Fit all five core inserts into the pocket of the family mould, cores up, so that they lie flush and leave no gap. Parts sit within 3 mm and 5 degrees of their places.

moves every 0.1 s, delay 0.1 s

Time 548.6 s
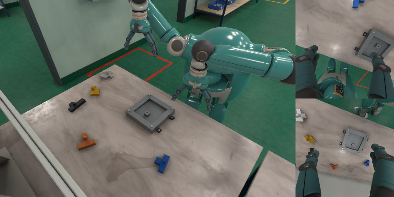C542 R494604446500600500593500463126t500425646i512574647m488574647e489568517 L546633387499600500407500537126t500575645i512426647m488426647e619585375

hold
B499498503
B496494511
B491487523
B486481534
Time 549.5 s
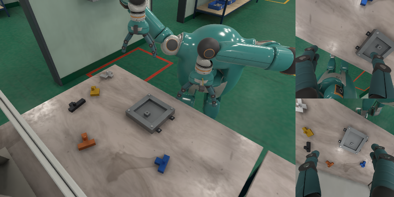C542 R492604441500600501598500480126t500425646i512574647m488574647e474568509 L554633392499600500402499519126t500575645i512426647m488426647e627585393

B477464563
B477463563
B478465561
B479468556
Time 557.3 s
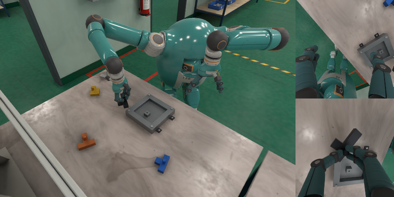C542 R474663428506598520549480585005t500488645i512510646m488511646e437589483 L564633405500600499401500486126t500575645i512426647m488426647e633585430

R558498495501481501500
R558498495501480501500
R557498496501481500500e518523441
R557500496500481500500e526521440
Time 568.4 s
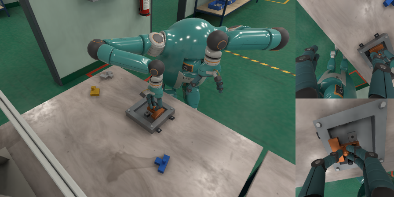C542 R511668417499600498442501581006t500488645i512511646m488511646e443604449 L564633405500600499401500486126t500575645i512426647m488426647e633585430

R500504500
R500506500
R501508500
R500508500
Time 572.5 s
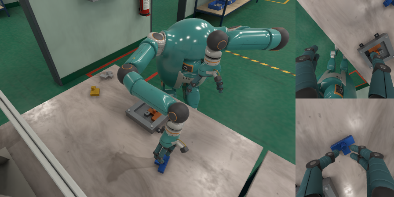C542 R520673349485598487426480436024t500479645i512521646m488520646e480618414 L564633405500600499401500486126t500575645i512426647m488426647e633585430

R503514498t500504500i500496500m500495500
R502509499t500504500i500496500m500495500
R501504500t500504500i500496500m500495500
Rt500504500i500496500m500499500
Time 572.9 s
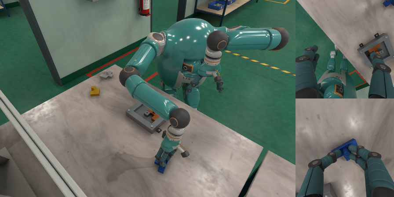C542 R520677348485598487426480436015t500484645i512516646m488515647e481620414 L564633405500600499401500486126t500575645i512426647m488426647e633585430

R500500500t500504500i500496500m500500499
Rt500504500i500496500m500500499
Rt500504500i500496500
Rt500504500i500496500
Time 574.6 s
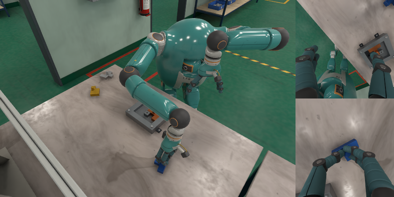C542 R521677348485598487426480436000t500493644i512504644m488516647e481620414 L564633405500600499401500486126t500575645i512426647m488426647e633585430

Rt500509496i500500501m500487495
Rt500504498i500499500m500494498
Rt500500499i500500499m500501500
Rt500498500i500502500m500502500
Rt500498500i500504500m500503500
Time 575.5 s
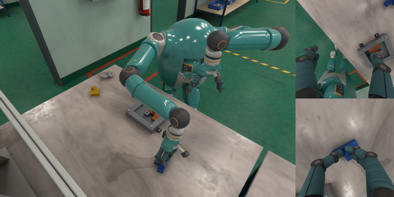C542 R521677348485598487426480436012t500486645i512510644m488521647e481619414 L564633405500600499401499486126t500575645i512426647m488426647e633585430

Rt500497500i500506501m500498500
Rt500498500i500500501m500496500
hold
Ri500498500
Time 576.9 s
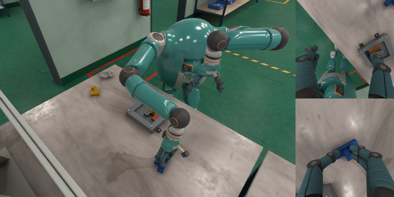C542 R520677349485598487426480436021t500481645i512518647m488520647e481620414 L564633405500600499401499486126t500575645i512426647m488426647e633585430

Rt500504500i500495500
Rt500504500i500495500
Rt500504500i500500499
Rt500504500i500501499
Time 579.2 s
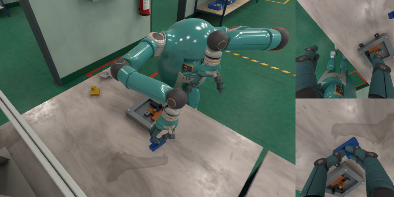C542 R514663369480598499402480493001t500495644i512509645m488518646e469612420 L564633405500600499401499486126t500575645i512426647m488426647e633585431

R490492533501532500500e481488514
R489494533501532500500e481493514
R489495533501532500500e480494516
R489495532501532500500i500494498m500483493
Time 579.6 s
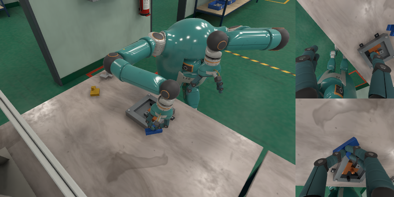C542 R509661383483598509410481538001t500495644i512509645m488518646e461608427 L564633405500600499401500486126t500575645i512426647m488426647e633585431

R489495533501532500500
R489497533501532499500
R489497532501531499500
R490499528501527500500
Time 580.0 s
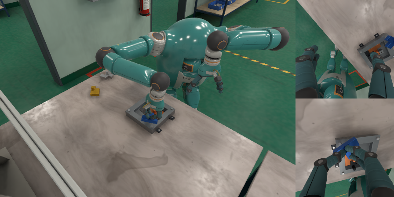C542 R505660398490598516437481575001t500495644i512509645m488518646e451605437 L564633405500600499401499486126t500575645i512426647m488426647e633585431

R493501521501521500500
R496503513501513500500
R498505506501506500500
R499503502
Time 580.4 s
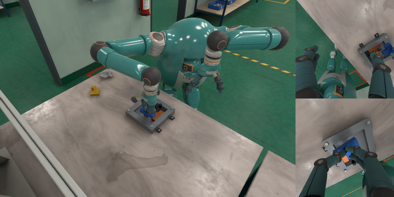C542 R502661406495598519459480589001t500495644i512509645m488518646e447604442 L564633405500600499401499486126t500575645i512426647m488426647e633585431

R500500501500501500500
hold
Rm500482492
hold
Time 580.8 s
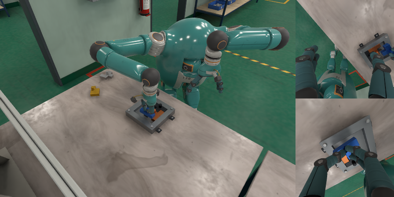C542 R502662406495598519460480590001t500495644i512509645m488518646e447604443 L564633405500600499401500486126t500575645i512426647m488426647e633585431

hold
R500502499500502499500
R500505498500504499500
R499508498500505500500
R499509499500505500500
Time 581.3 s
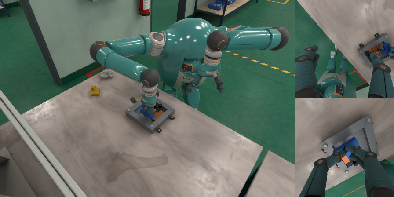C542 R502663406497598519463481591001t500495644i512509645m488517646e447605443 L564633405500600499401500486126t500575645i512426647m488426647e633585431

R499509500500504500500
R500507500500502500500
R500506499500501500500
R500504499i500495499m500481492
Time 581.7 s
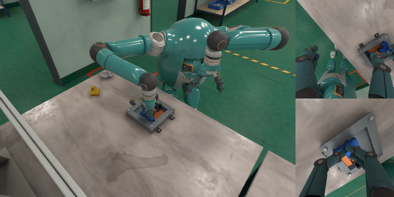C542 R502667405498598519468481593001t500495644i512509645m488517646e446606443 L564633405500600499401500486126t500575645i512426647m488426647e633585431

R500504500
R500506501
R501508500
R501509500
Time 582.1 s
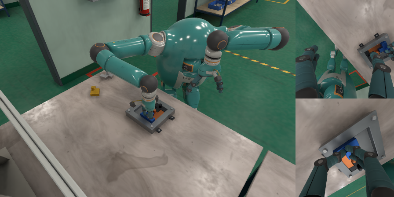C542 R502670405498598519468481593001t500495644i512509646m488517646e446607443 L564633405500600499401499486126t500575645i512426647m488426647e633585431

R501507500
R500505500
hold
hold
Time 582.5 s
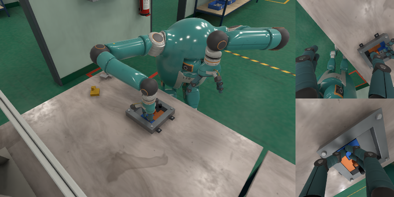C542 R502673405498598519468481593001t500495644i512509646m488518646e446608442 L564633405500600499401500486126t500575645i512426647m488426647e633585431

hold
R500500500t500507497i500498499m500490496
Rt500499500i500499500m500499500
R500499500t500498500i500502500m500501500
R500498500t500497500i500503500m500502500
R501494500t500497500i500505500m500503500
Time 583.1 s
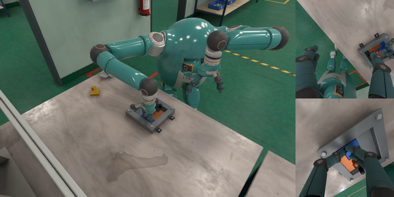C542 R502673405498598519468481593005t500493644i512509646m488520647e446608442 L564633405500600499401500486126t500575645i512426647m488426647e633585431

R500489500t500489500i500510500m500507499
R493483501499496500500t500485501i500515501m500511500
R483479502499492500500t500487501i500512501m500507500
R471482503499487499500t500492501i500506501m500501501
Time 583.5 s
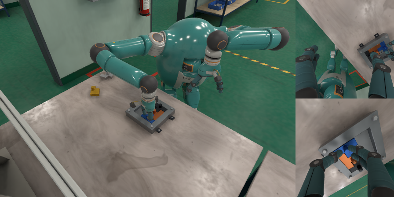C542 R501669405497598519466481592022t500483645i512518646m488526646e446606444 L564633405500600499401499486126t500575645i512426647m488426647e633585431

R463489504499483499500m500496500
R463497504499483500500t500498500m500495500
R470501504499485500500
R481504502499490500500
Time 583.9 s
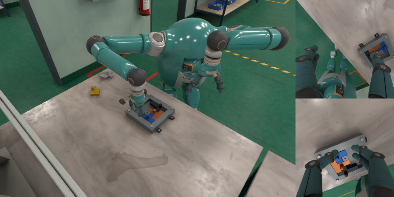C542 R485664407494599516444484581033t500475646i512525647m488525647e440601456 L564633405500600499401499486126t500575645i512426647m488426647e633585431

R490505501
R496504500500499500500
R499502500500499500500
hold
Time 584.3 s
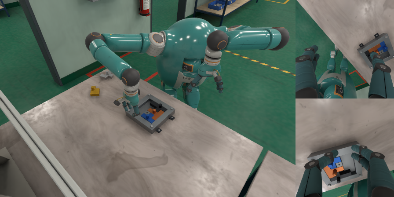C542 R481666407493599515439484577032t500475645i512525647m488524647e439600458 L564633405500600499401499486126t500575645i512426647m488426647e633585431

hold
hold
B501503496
B502509490
B502515484
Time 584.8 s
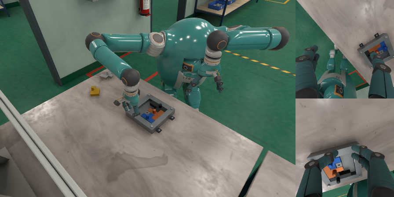C542 R481666408493599515439484578032t500475645i512525647m488524647e440600459 L564633405500600499401500487126t500575645i512426647m488426647e634585430

B503520478
B504525472
B506530467
B506533464
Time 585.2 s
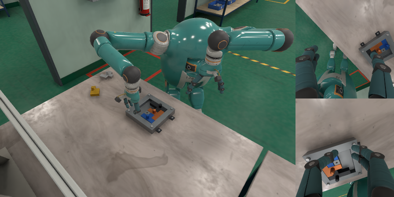C542 R483666414494599515445484582032t500475645i512525647m488524647e447600469 L565633406500600499400500494126t500575645i512426647m488426647e637585424

B507534462
B507535461
B507536460
B506534461
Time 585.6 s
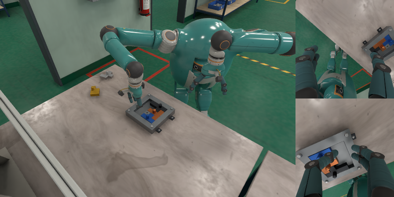C542 R487666423496599516455484588032t500475645i512525647m488524647e457600482 L568633405500600499400500505126t500575645i512426647m488426647e641585415

B506532463
B505529468
B505525473
B504520478
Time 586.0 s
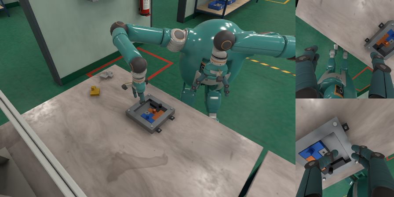C542 R491666431498599516463484592032t500475645i512525647m488524647e465600491 L570633405499600499401500515126t500575645i512426647m488426647e643585409

B503514483
B501508490
hold
hold
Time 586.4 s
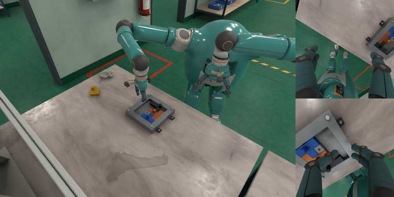C542 R494666434498599516468484594032t500475645i512525647m488524647e471600496 L571633404499600500402499520126t500575645i512426647m488426647e644585405

hold
hold
hold
hold
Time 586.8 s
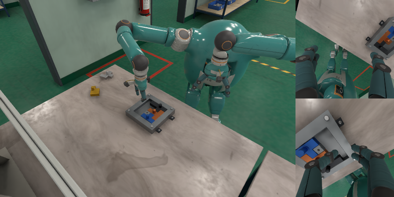C542 R494666434498599516468484593032t500475645i512525647m488524647e471600496 L571633404499600500402500520126t500575645i512426647m488426647e644585405

hold
R495500503500497500500
R488500506499494500500
R476501512499488500500
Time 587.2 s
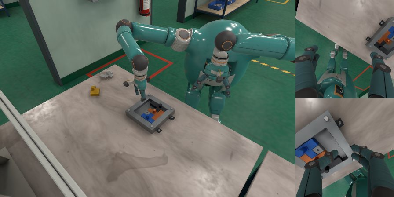C542 R492666435498599516465484592032t500475645i512525647m488524647e471600496 L571633404499600500402499520126t500575645i512426647m488426647e644585405

R466501517499482500500
R457501521498478500500
R451501524498475499500
R449500525498473499500
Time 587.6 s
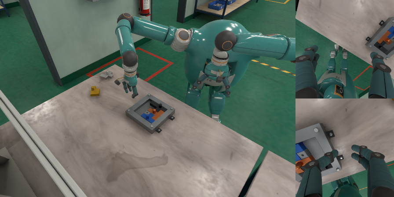C542 R474666444494599512438487577032t500475645i512525647m488524647e473594510 L571633404499600500402499520126t500575645i512426647m488426647e644585405

R450500525498473499500
R450501525498473499500
R450502526498473499500e507494519
R449502526498473499500
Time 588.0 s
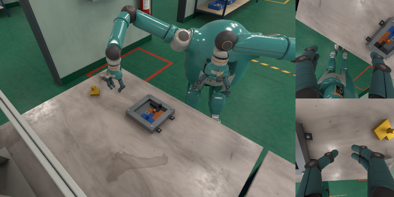C542 R452667455493600506412491547032t500475645i512525647m488524647e477589521 L571633404499600500402499520126t500575645i512426647m488426647e644585405

R450501525499473499500
R449502525499473499500
R451503524499474498500
R457503522500476499500
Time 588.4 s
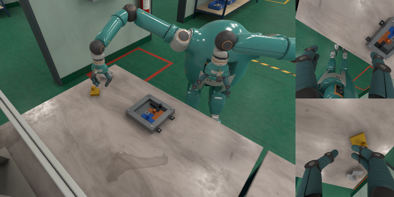C542 R431668465495600501401495511032t500475645i512525647m488524647e477589522 L571633404499600499402499520126t500575645i512426647m488426647e644585405

R465503517500480499500
R477504511500487499500
R487505506500493500500
R494504503500496501500
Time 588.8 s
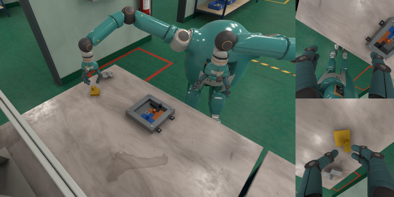C542 R420670470496600499401496491032t500475645i512525647m488524647e476591520 L571633404499600499402499520126t500575645i512426647m488426647e644585405

hold
hold
hold
hold
R501505496t500505500i500494500m500495500
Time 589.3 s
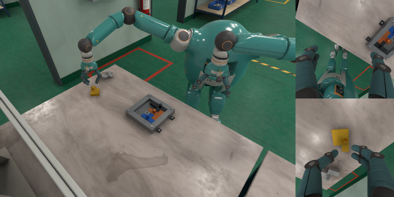C542 R419670471495600499401495489032t500475645i512525647m488524647e476591520 L571633404499600499402500520126t500575645i512426647m488426647e644585405

R501511493
R501516492t500505500i500494500m500495500
R501518493t500505500i500494500m500495500
R501515495t500505500i500494500m500495500
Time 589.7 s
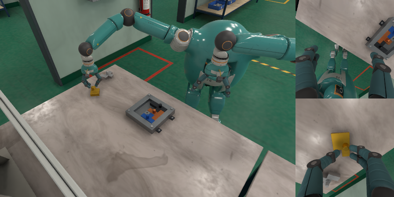C542 R420675468495600499401495489022t500480645i512519647m488519647e475593518 L571633404499600499402500520126t500575645i512426647m488426647e644585405

R500510498t500505500i500494500m500495500
R500505499t500505500i500494500m500495500
Rt500505500i500494500m500495500
Rt500505500i500499499m500495500
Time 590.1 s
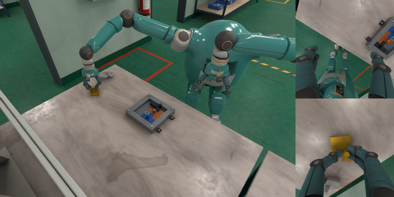C542 R420679467495600499401495489009t500486645i512512647m488514647e474594516 L571633405499600499402499520126t500575645i512426647m488426647e644585405

Rt500505500m500500499
Rt500505500m500501499
Rt500503499i500495499m500496499
Rt500507496i500489497m500490497
Rt500513493i500485495m500485495
Rt500512493i500488495m500488495
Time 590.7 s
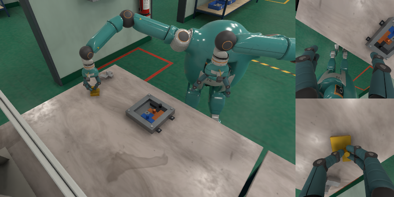C542 R420679467495600499401495489003t500490645i512510647m488511646e474594516 L571633404499600500402500520126t500575645i512426647m488426647e644585405

Rt500514493i500488495
Rt500512494i500489495m500490496
Rt500514492i500487494m500488495
R501496500
R502491500t500514493
R506484497500502499500i500489495
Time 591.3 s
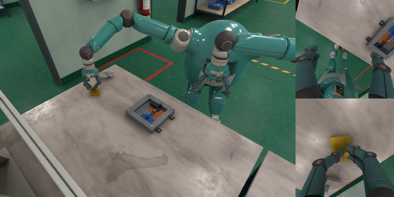C542 R420678467495600499401495489001t500491644i512509646m488510646e474594516 L571633404499600500402500520126t500575645i512426647m488426647e644585405

R513478492500505500500
R525476484499509500500
R535479479499512500500e504495510
R543484474499514500500
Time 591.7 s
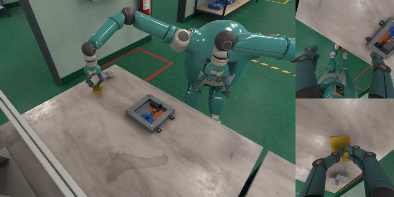C542 R430669461495600500400495501001t500491645i512508646m488510646e476591520 L571633404499600499402500520126t500575645i512426647m488426647e644585405

R547487472499516500500
R550490471499517499500
R550492471499517500500i500492497
R550494471499517500500
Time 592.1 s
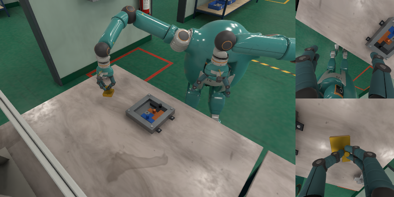C542 R451665449494600500403494525001t500491645i512507646m488510646e476590519 L571633404499600499402500520126t500575645i512426647m488426647e644585405

R551494470498517500500
R550495470499517500500
R551496470499517499500
R551498470499517499500
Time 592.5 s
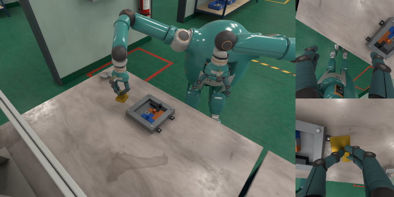C542 R472664437494600501412495548001t500491645i512507646m488510646e473594510 L571633404499600499402500520126t500575645i512426647m488426647e644585405

R549498471499517500500
R542500476499515500500
R533502481499511500500t500514493m500487494e498509474
R521505489500507500500e500503482
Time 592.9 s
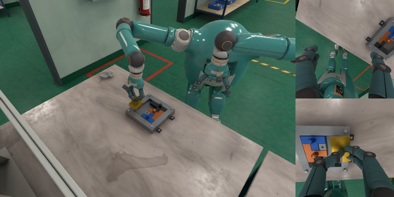C542 R490664426494600501424495565001t500491645i512507646m488510646e471600497 L571633404499600499402500520126t500575645i512426647m488426647e644585405

R510505495e500502491
R504504499500501500500
hold
R500499500
